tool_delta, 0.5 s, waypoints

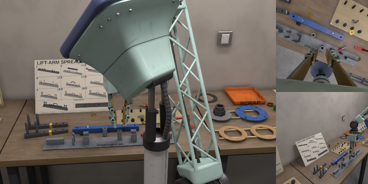R -89 761 1311, 0 100 0, 94 0 33, 37. Base. Camera 869, 0 42 91, 100 0 0

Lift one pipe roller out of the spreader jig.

R508500549500500501500 B500500500
